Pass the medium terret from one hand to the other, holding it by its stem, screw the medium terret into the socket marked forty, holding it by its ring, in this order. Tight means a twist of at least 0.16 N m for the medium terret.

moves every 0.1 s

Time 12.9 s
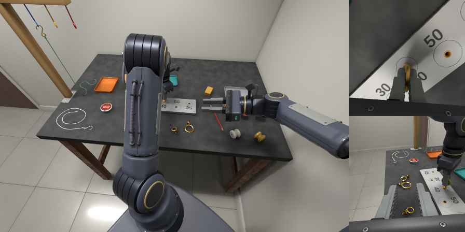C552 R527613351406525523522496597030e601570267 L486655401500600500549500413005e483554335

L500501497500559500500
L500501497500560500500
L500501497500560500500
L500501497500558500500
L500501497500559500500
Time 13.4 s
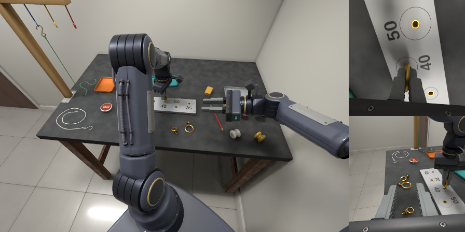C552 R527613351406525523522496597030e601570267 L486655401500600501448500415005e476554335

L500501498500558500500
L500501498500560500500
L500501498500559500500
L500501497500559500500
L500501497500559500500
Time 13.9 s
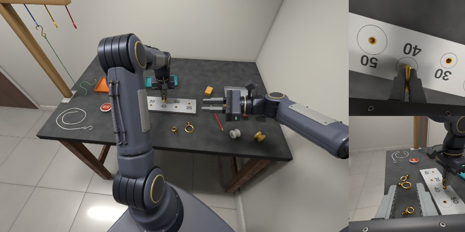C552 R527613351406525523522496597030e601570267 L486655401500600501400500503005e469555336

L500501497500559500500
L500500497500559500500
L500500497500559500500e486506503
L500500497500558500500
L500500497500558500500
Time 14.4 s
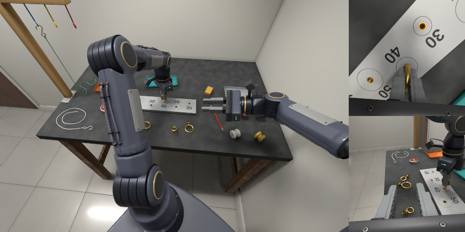C552 R527613351406525523522496597030e601570266 L486655401500600500454500589005e463557336

L500500497500559500500
L500500497500560500500
L500500497500558500500
L500500497500558500500
L500500497500560500500
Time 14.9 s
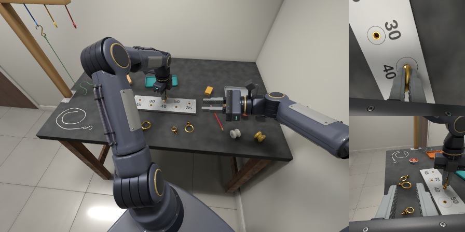C552 R527613350406525523522496597030e601570266 L487655401500600500545500589005e458560337

L500500497500559500500
L500500497500559500500
L500500497500559500500
L500500497500555500500
L500498497500536500500
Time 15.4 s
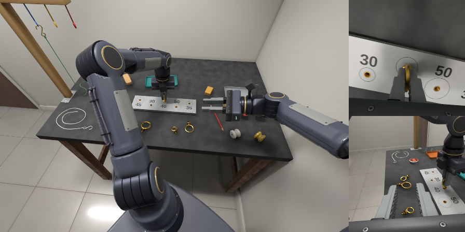C552 R527613350406525523522496597030e601570266 L487655401500600500600500496005e453562338

L500497497
L500496497
hold
hold
L500496497500501500540
L500496497500501500540
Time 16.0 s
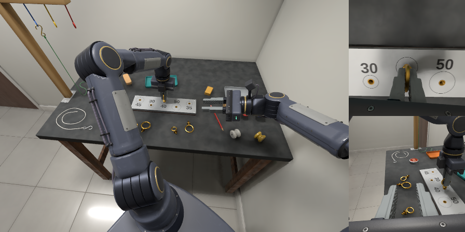C552 R527613350406525523522496597030e601570266 L486655401500600500599500483005e452562338

L500496497500500500540
L500496497500500500540
L500496497500500500540
L500498498500500500532
hold
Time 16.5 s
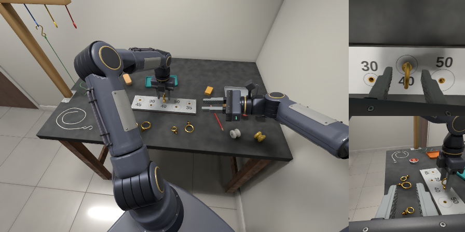C552 R527613351406525523522496597030e601570267 L486655400500600500599500483045e452562338

hold
hold
L500499499
L500499499500487500500
L500500499500463500500
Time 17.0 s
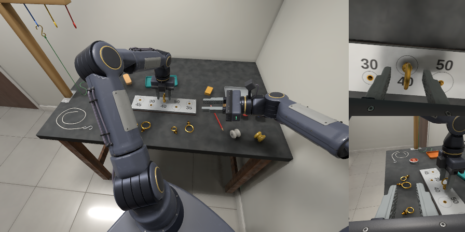C552 R527613351406525523522496597030e601570267 L487655400500600500600500497050e453562338

L500500499500446500500e507498501
L500500499500440500500
L500499499500438500500
L501499499500438500500
L500499499500437501500
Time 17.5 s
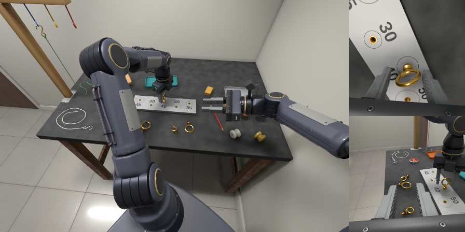C552 R527613351406525523522496597030e601570267 L487655401501600500548500587050e457560337

L500499499500437501500
L500498499500437500500
L500499499500439500500
L500499499500438500500
L500499499500439500500
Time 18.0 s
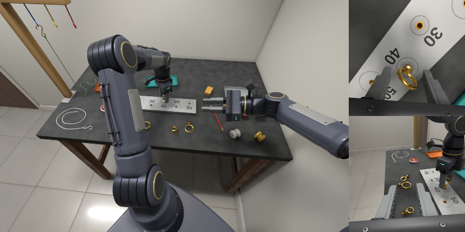C552 R527613351406525523522496597030e601570267 L486655401501600500442500581050e463557336

L500499499500438500500
L500499499500438500500
L500499499500439500500
L500499499500438500500e510498500
L500499499500439500500
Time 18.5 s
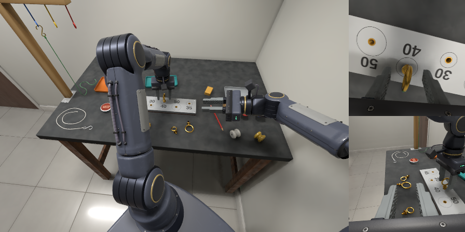C552 R527613351406525523522496597030e601570267 L486655401500600501402500482050e469555336

L499499498500437500500
L500498498500439500500
L500498498500439500500
L500499499500439500500
L500499499500439500500
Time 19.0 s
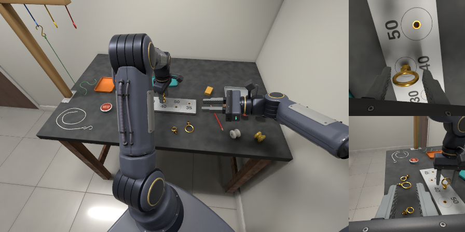C552 R527613351406525523522496597030e601570267 L486655401500600500473500404050e476554335

L500499499500438500500
L500499498500439500500
L500499498500438500500
L501499498500438500500
L501499499500438500475e515503500
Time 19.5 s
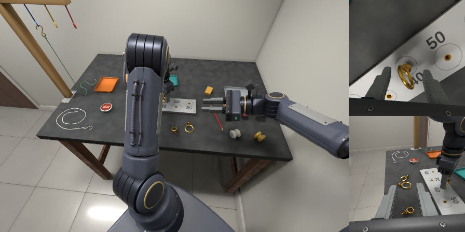C552 R527613351406525523522496597030e601570267 L486656400500600500575500434050e485554334

L500499499500437500500
L499499499500452500460
L501499498500476501460e513502500
L501498499500493501461
L500499499500500500500
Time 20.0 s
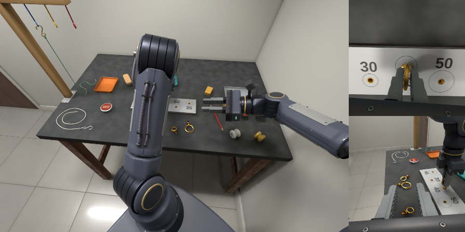C552 R527613351406525523522496597030e601570267 L486655401500600499599500484006e491555334

L499499499
hold
L500499499500514500500
L500499499500537500500
L500500499500555500500
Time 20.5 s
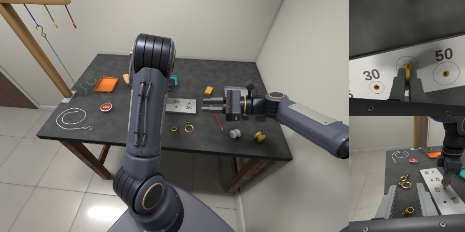C552 R527613351406525523522496597030e601570267 L486655401500600499587500451005e489555334

L500500499500561500500
L500500499500562500500
L501500498500563500500
L501500498500561500500
L501500498500562500500
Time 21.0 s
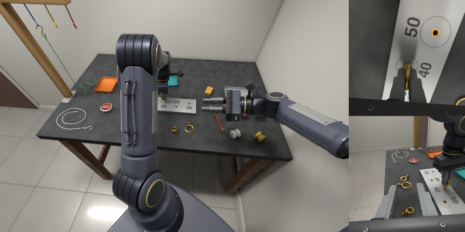C552 R527613351406525523522496597030e601570267 L486655401499600500504500400005e480554335

L501500498500561500500
L501500497500561500500
L501500497499562500500
L501500497499561500500
L501500496499561500500
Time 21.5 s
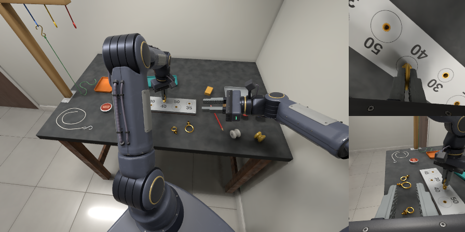C552 R527613350406525523522496597030e601570266 L486655401500600501408500462005e473555335

L501500496499563500500
L501500496499563500500
L500500496499561500500
L500500496499561500500
L500500496499561500500
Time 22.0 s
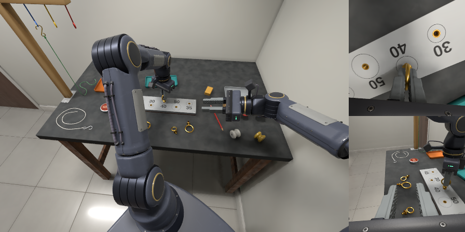C552 R527613350406525523522496597030e601570266 L487655401500600501426500567005e466556336

L499500496499561500500
L499500496499561500500
L499500496500562500500
L499500497500561500500
L498500497500562500500
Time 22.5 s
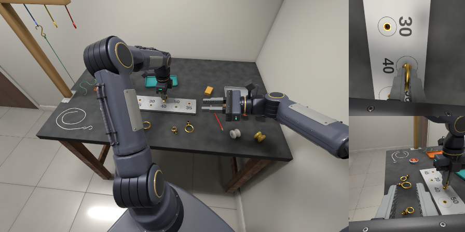C552 R527613350406525523522496597030e601570266 L487655401501600500528500596005e460558337

L498500497500562500500e487508504
L498500497500562501500
L499500498500561500500
L499500498500561500500
L499500498500561500500
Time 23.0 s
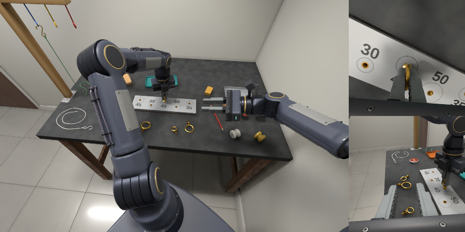C552 R527613351406525523522496597030e601570267 L487655401500600500599500516005e455561338

L499500498500549500500
L499500498500524500500
hold
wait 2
L500500498500500500540
L500500498500500500540
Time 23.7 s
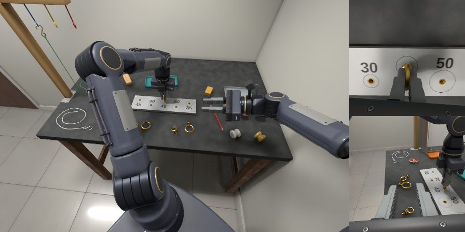C552 R527613351406525523522496597030e601570267 L486655401500600500598500483005e452562338

L500500499500499500540
L500500499500499500540
L500498499500500500532
hold
hold
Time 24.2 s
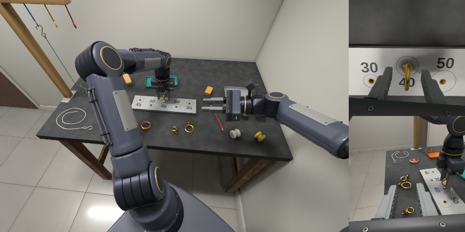C552 R527613351406525523522496597030e601570267 L486655401500600499598500483045e453563339

hold
hold
hold
L501499499501486500500
L501499499500462500500
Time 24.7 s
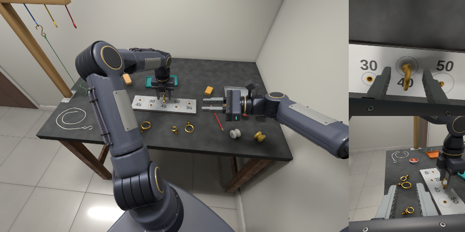C552 R527613351406525523522496597030e601570266 L486655401500600500599500490050e453562338

L500499498500445500500
L500499499500440500500
L500499499500439500500
L500499499500439501500
L500499499500438501500
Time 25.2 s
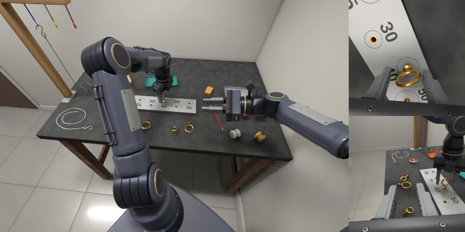C552 R527613351406525523522496597030e601570267 L486656400500600500547500588050e458559337

L501499499500440500500e508497500
L500498499500439500500
L499499499500439500500
L500499499500439500500
L500499499500439500500
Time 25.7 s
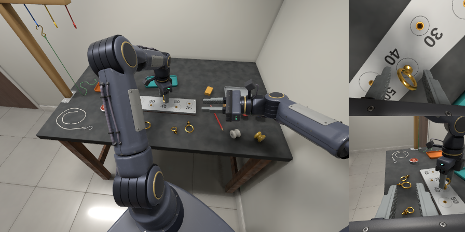C552 R527613351406525523522496597030e601570267 L486656401501600500442500581050e463557337

L500499499500438501500
L500499499500438501500
L500499499500438500500
L500498499500439500500
L500499499500438500500
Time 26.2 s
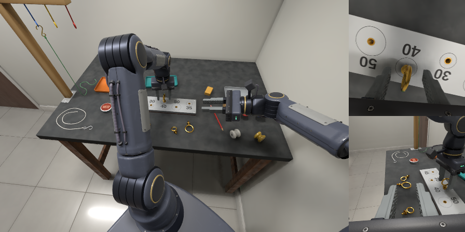C552 R527613351406525523522496597030e601570267 L486656401500600500402500482050e470555336

L501499498500439500500
L500499498500439500500
L500498498500439500500
L500499499501439500500e511500499
L500499499500438500500
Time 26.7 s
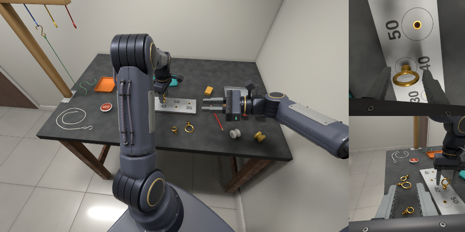C552 R527613351406525523522496597030e601570267 L486656401500600500473500404050e477554335

L500499498500439500500
L500499499500438500500
L501499498500437500500
L500499499500439500500
L500499498500439501475
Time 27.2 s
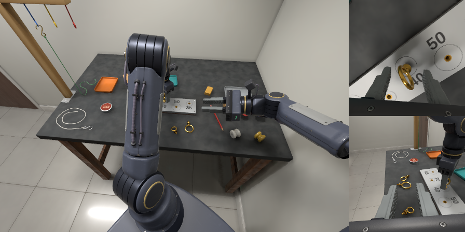C552 R527613351406525523522496597030e601570267 L486656401500600500575500434050e485554334

L500499499500438501500
L501499499500452500460
L500499499500476500460
L500499498500493500468
hold
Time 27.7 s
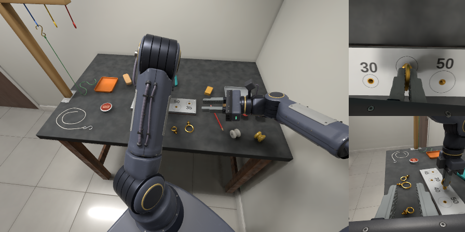C552 R527613351406525523522496597030e601570267 L486656400500600499599500484006e491555334

hold
hold
L500499499501514500500
L500499499501537500500
L500499499500554500500
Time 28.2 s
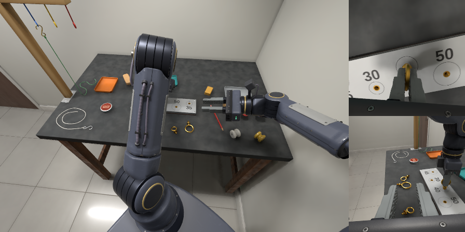C552 R527613351406525523522496597030e601570266 L486656401499600499587500450005e489555334

L500499499500560500500
L501499499500561499500
L501499498500562499500
L501499498500563499500
L501499498500563499500
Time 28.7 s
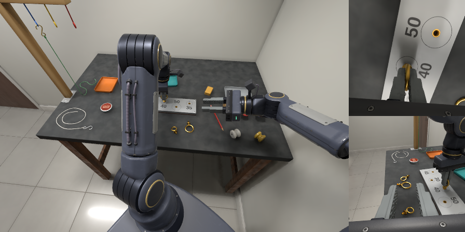C552 R527613351406525523522496597030e601570266 L486656401499600500494500400005e481554335

L501499498500562499500
L501499497500562499500
L501499497500562500500
L501499497499562500500
L501499496499561500500
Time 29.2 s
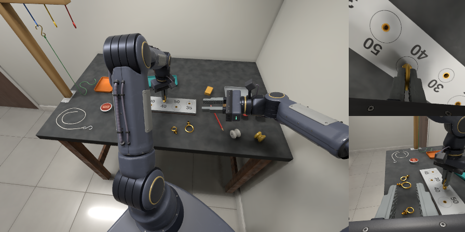C552 R527613350406525523522496597030e601570266 L486656401499600501412500453005e473555335

L501499496499561500500
L500499496499563500500
L500499496499562500500
L500499496499563500500
L500499496499562500500
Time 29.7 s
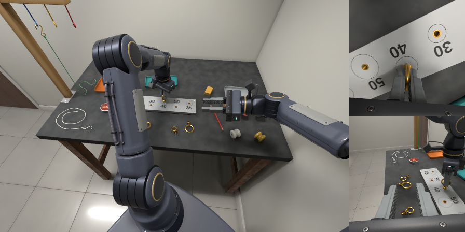C552 R527613350406525523522496597030e601570266 L487656401500600501419500559005e467556336

L499499496499561500500
L499499496500561500500
L499499496500562500500
L499499497500561501500
L498499497500562501500
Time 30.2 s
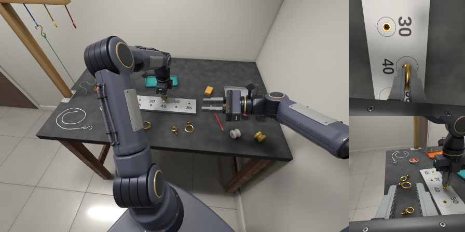C552 R527613350406525523522496597030e601570266 L487656401501600500528500596005e461558337

L498499497500561500500
L498499497500562500500
L498499498500560500500
L499499498500562500500
L499499498500562500500
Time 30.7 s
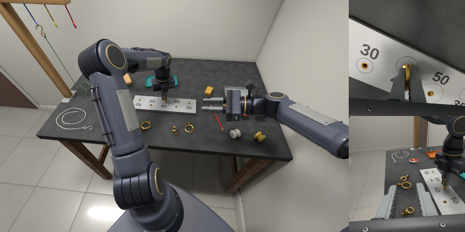C552 R527613351406525523522496597030e601570266 L487656400500600499599500516005e455561338

L499499498500549500500e489507503
L499499498500525500500
hold
hold
L500499499500499500540
L500499499500499500540
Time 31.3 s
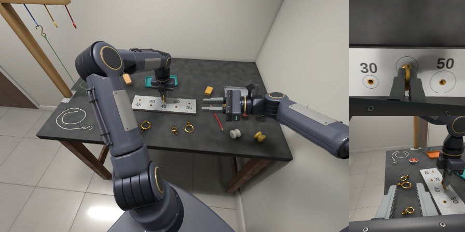C552 R527613351406525523522496597030e601570266 L486656400500600499598500483005e453563339

L500499499500499500540
L500499498500500500540
L500499498500500500526
hold
L500498499501496500500
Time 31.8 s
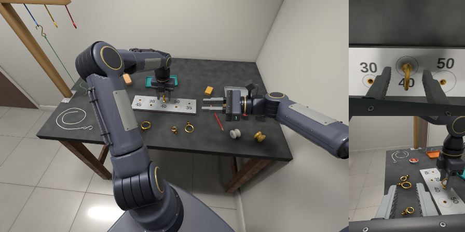C552 R527613351406525523522496597030e601570267 L486656400500600499599500483049e453563339

L500499499501475500500
L501499499500452500500
L501499499500441500500
L501498499500438500500
L500498499500437500500
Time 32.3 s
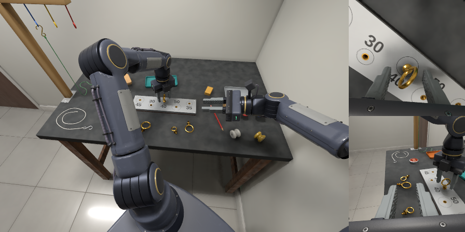C552 R527613351406525523522496597030e601570267 L487656400500600500581500558049e457560338

L500499499500438500500
L500499499500439500500
L500499499500438500500
L500498499500438500500
L500499499500439500500
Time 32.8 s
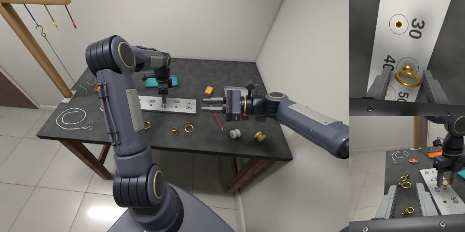C552 R527613351406525523522496597030e601570267 L486656401501600500483500598049e463557337

L500499499500438500500
L500499499500439500500
L500499499500439500500
L500499499500439500500
L500499499499439500500e510499501
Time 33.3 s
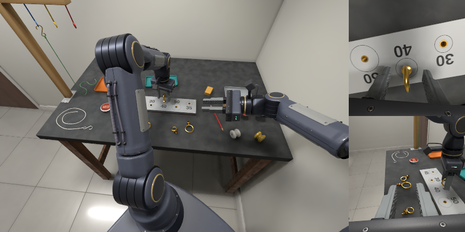C552 R527613351406525523522496597030e601570267 L486656401500600501404500526049e469555336

L500499499500439500500
L500499498500439500500
L500499498500438500500
L500498499500437500500
L500498499500438500500
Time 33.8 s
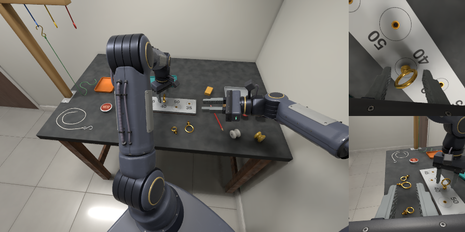C552 R527613351406525523522496597030e601570267 L486656401500600500434500425049e476555335

L500499498500439500500
L500499498500438500500
L500499499500437500500
L500499499500437500500
L501499498500438500500
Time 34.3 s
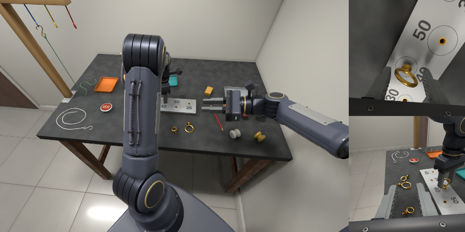C552 R527613351406525523522496597030e601570267 L486656401500600500539500408049e484554335

L501499498500439500475
L500499499500438501500
L500499499500443501460e515504500
L501498499500463500460
L500499498500485500473
